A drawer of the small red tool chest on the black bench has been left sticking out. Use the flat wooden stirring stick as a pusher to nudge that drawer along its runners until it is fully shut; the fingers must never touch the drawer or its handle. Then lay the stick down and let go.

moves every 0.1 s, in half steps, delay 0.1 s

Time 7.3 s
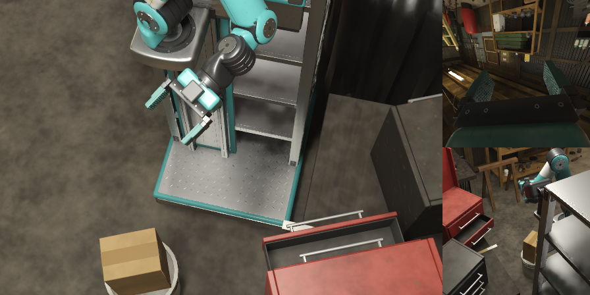C565 R458772390429529436570519431094e479703455

hold
R504512498502500496500
R512532492504500490495
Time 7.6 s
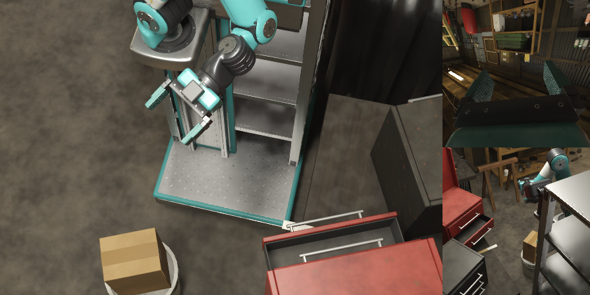C565 R458773390429529436570519431094e479703455

R522558486508500480500
R530582480510500472492
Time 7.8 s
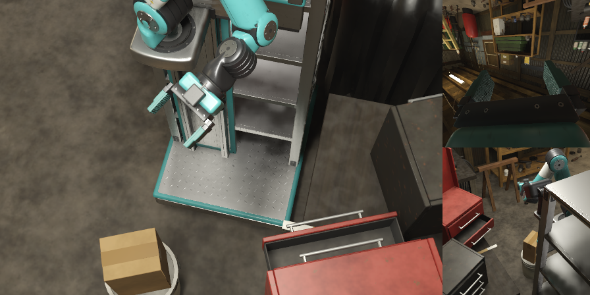C565 R459777389430534437570517431094e480703454

R536600480512502464500
R540608480514504460488
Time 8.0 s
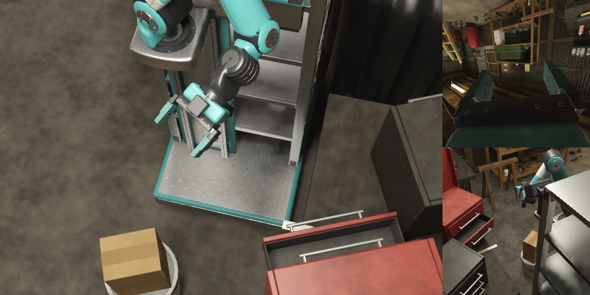C565 R462786387434543438572512431094e482705451

R544612484514508456500
R544610486514510454497
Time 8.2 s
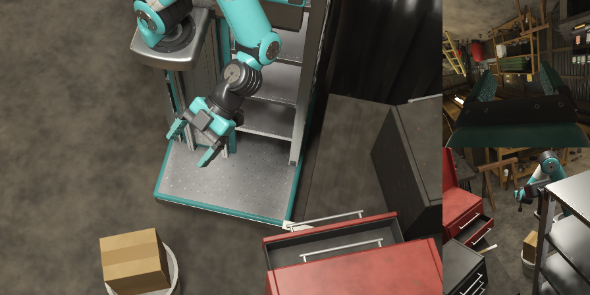C565 R467798385440555442572504430082e484707447

R544612490514514452500
R544608492514516450496
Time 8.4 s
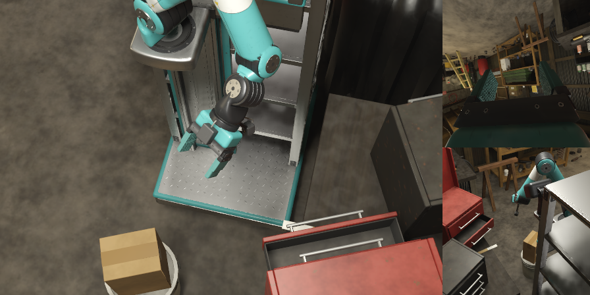C565 R471809383448567447568496427079e486710442

R548612494516520448500
R548608496516524448496
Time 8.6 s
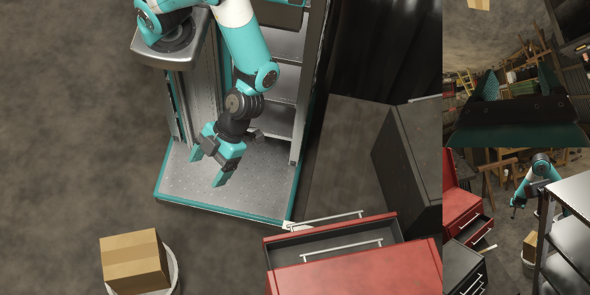C565 R476821382458578454562488422075e487713436

R552610498516528446500
R556608500518532444496
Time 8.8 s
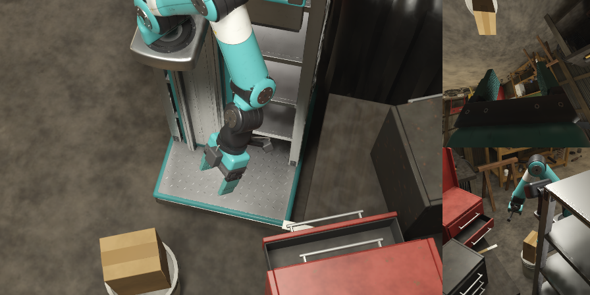C565 R481832382469587462552482416071e487717430

R558604500518536442500
R560604498520540438496
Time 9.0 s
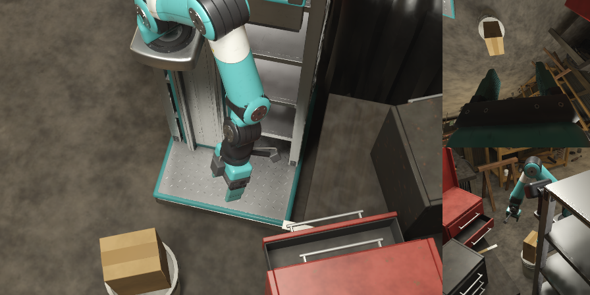C565 R487843382483594471537478410067e487722423

R560596498520544440500
R558590496520546440496
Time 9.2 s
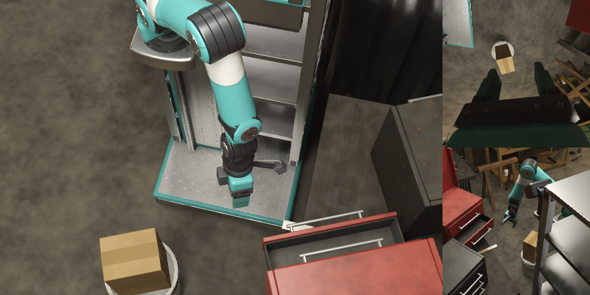C565 R493854382500598478518479404063e485729415

R556580496520546444500
R550570494520546446500
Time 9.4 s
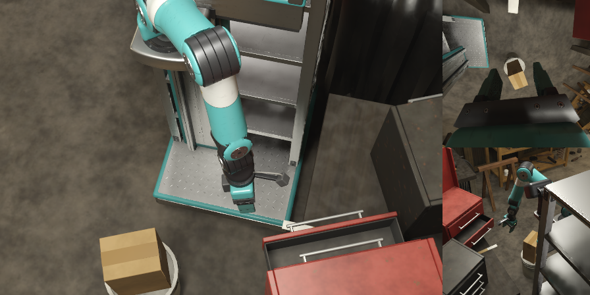C565 R499863381517597484498484401059e483737407

R542552494518538456500
R526536494514526468500
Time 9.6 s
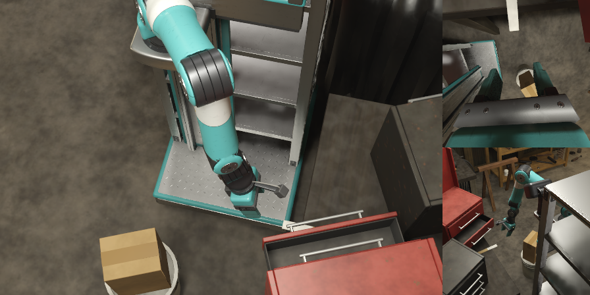C565 R504870381532594487479493402059e480745401

R514516496506514484500
hold
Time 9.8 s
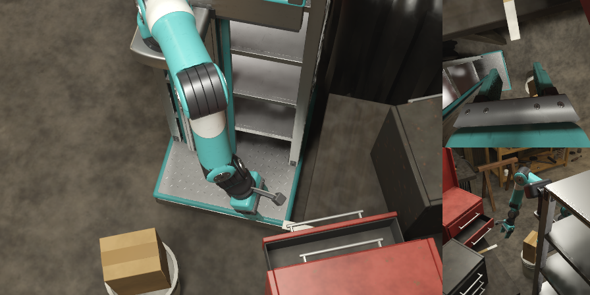C565 R507873380539591488472499404059e477751397

R502502500500500498500
hold
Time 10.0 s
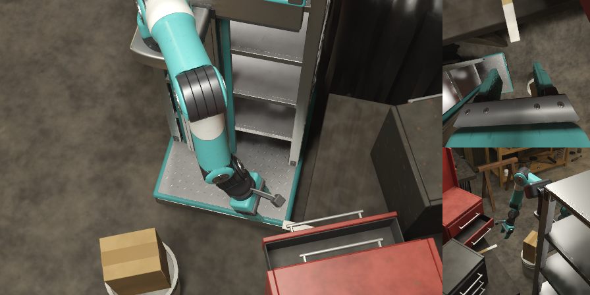C565 R507873380540591487470500405059e477752396

R500500500
hold
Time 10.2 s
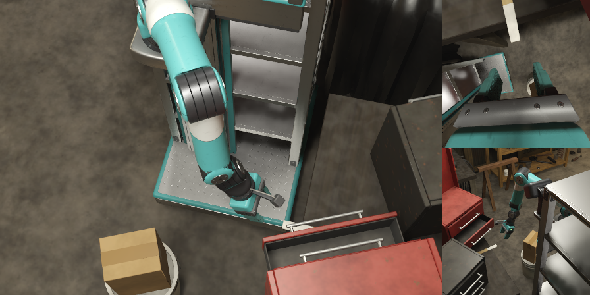C565 R507874380540591488471500404059e477752396

hold
R510520496500498498497
R522542492500498498496
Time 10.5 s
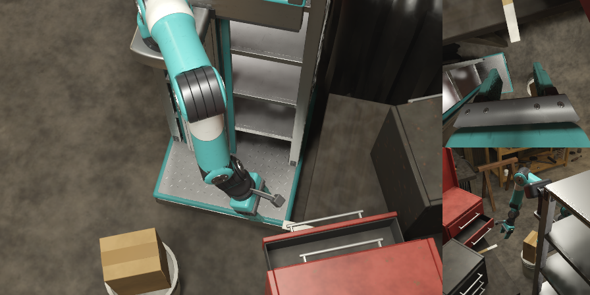C565 R507873380540591488471500404059e477752396

R534566488498496496500
R540574484498494494500
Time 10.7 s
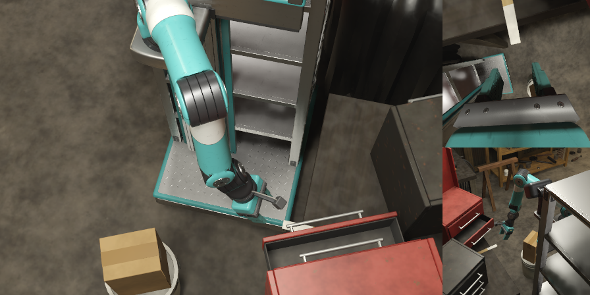C565 R509878379541590488472500404055e478757395

R542576482498494494500
R546568484498496496500
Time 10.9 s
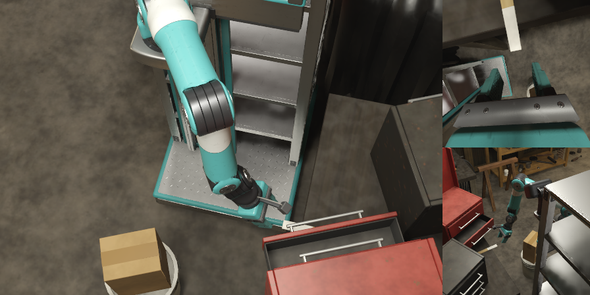C565 R513885377543589488474500404055e480765394

R550548486
R550532488500500498491
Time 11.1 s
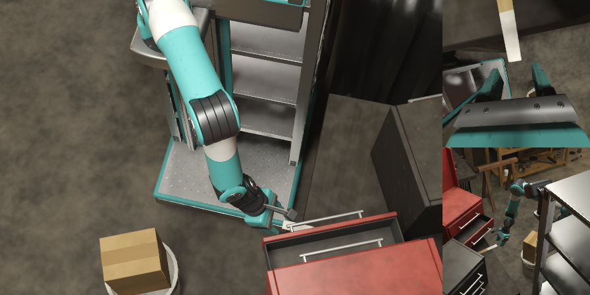C565 R518892376545589489475500403055e483773393

R542518490
R530512492
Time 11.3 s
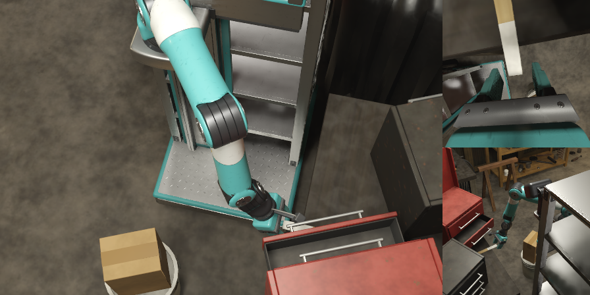C565 R523896374545588489475500403047e487777394

R516504496
hold
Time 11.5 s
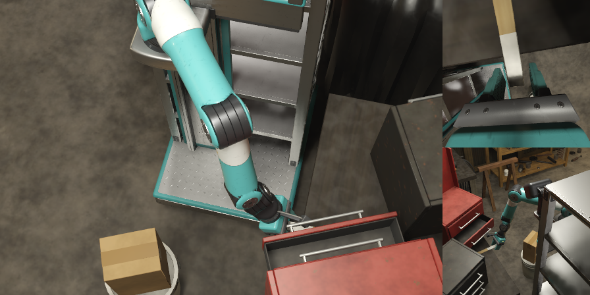C565 R526897374546588489475500403046e489779395

hold
R500500500500500500460
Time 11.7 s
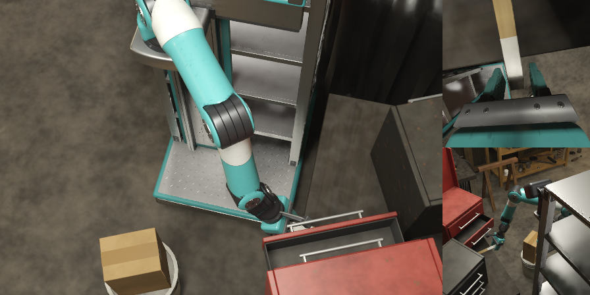C565 R527897373546588489475500403046e489779395

R500500500500500500460
R500500500500500500460
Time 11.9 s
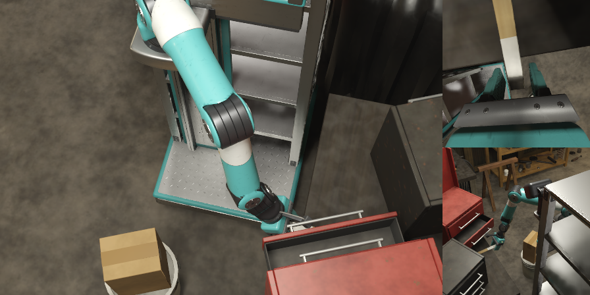C565 R527897373546588489475500403040e489779395

hold
hold
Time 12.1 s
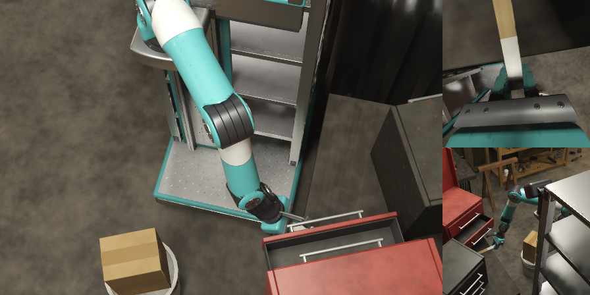C565 R527897373546588489475500403023e489779395

hold
R488486510
R476472526500504500500
R474466554500518500500
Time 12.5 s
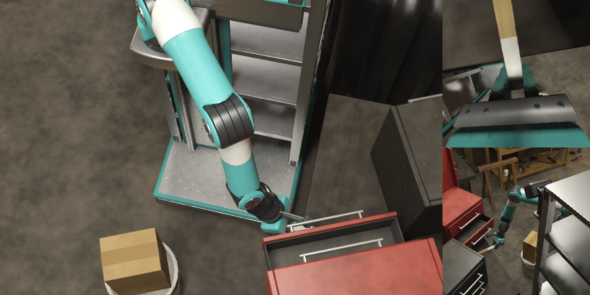C565 R526897374546588489475500403023e489778395

R480468578500532500500
R484468596500542500500
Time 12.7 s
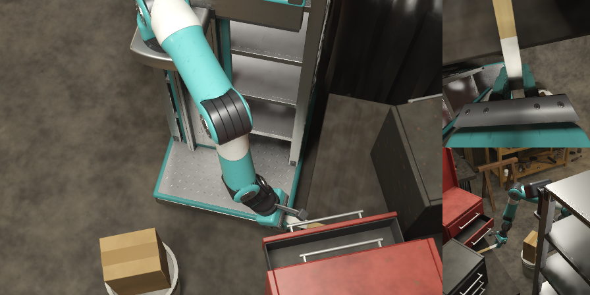C565 R524894377545588487473500404023e489773396

R484466602500546500500
R484466606500546502500
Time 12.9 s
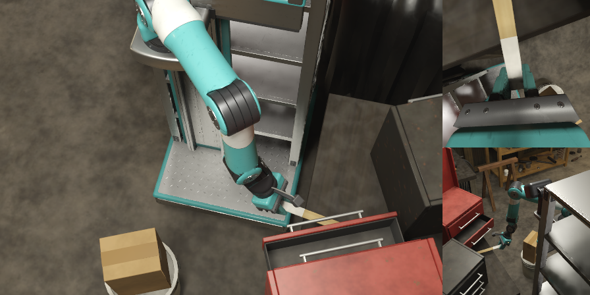C565 R522890388543588480457500410023e494768399

R484464604500546502500
R490458594500548502500
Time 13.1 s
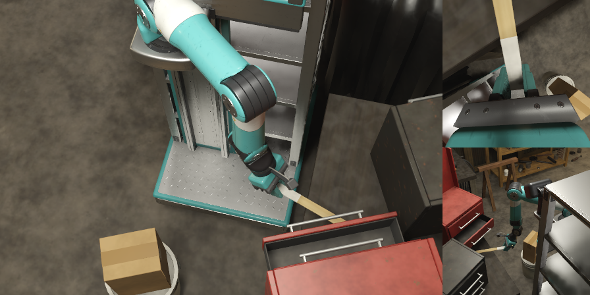C565 R520886399538588473442500418023e502764405

R496450582500548500500
R504442566498548500500
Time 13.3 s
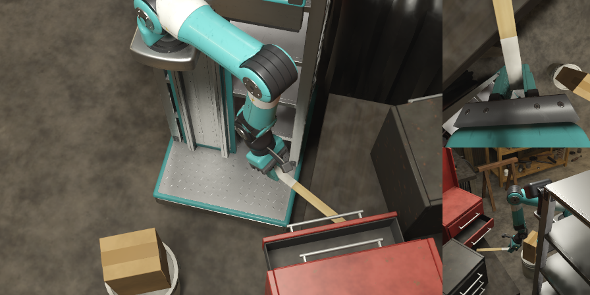C565 R519882409533589467429500429023e513761416

R510438554498548500500
R512446540498540500500
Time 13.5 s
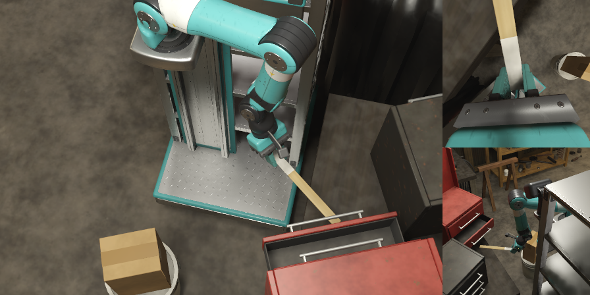C565 R519876417528589463419501442023e522756430

R508462526498528500500
R504482512500514502500
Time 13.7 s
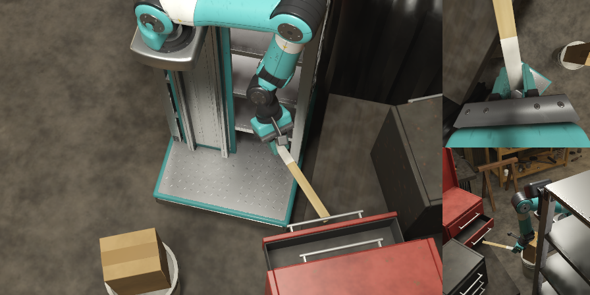C565 R520870421522588458411501455023e526750443

R502492504500506502500
hold
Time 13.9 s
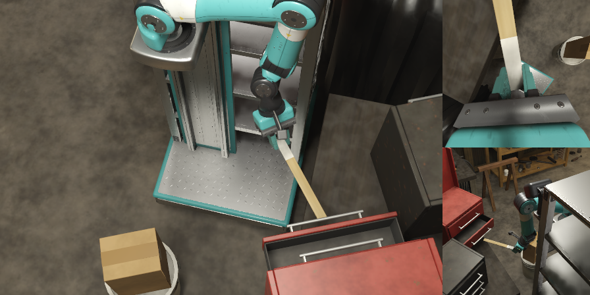C565 R520867423519588457408500460023e527748447

hold
R504502484
